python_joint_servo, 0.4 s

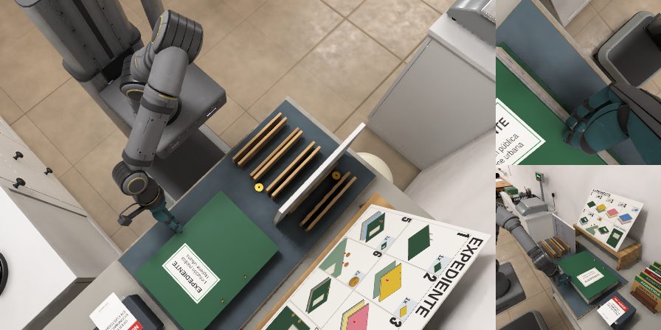R joints -41 33 -91 132 71 54 87, 392 -209 907, 88 -2 -47, -47 1 -88, 4, tips 11 29 104, 18 45 105, 4 46 104. Torso joints 497. Base. Camera 605 -162 1833, -21 21 -95, 72 69 0
arm.servo_j([-0.710, 0.571, -1.595, 2.300, 1.236, 0.939, 1.524])
arm.gripper.move(0.004)
arm.move_thumb(0.011, 0.029, 0.104)
arm.move_index(0.018, 0.045, 0.105)
arm.move_middle(0.004, 0.046, 0.104)
torso.move(0.497)
base.move(0.000, 0.000, 0.000)

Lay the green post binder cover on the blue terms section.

arm.servo_j([-0.764, 0.589, -1.723, 2.234, 1.067, 1.074, 1.547])
arm.gripper.move(0.008)
arm.move_thumb(0.012, 0.029, 0.104)
arm.move_index(0.019, 0.050, 0.105)
arm.move_middle(0.005, 0.050, 0.105)
